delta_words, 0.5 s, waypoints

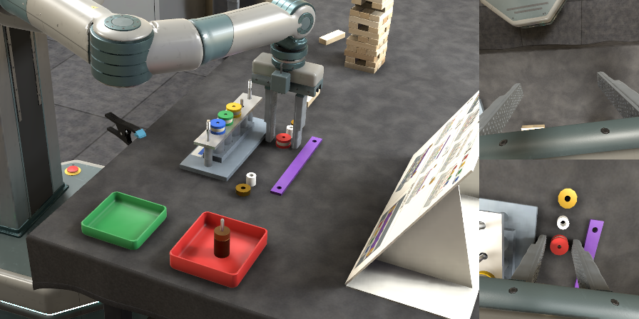R 107 826 1363, 0 100 0, 90 0 -43, 45. L 26 692 1732, 0 100 0, 34 0 94, 128. Camera 843, 1 54 84, 100 -2 0

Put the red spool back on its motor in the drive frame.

R down 1 close 34 L right 0 tipaway 0
